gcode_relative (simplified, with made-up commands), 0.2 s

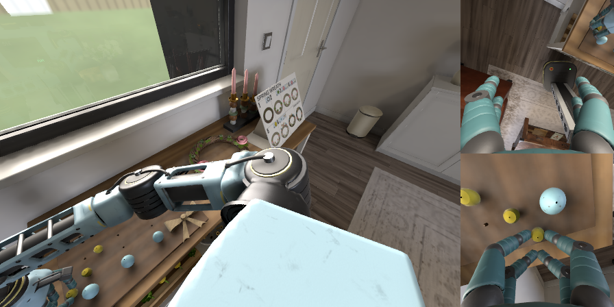R 494 75 30, 0 0 -100, -76 65 0, 18, tips 19 -16 131, 19 18 131, -19 7 131, -19 -6 131. L 345 307 282, 0 0 -100, 0 -100 0, 112, tips 19 66 131, 19 -66 131, -19 -66 131, -19 66 131. Base. Head -67 45. Camera 85 -72 581, 27 -65 -71, -92 -39 0

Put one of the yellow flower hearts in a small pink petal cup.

T1 G91 G1 X0.5 Y-0.3 Z3.3 A0.0 B0.0 C0.0 S1.7
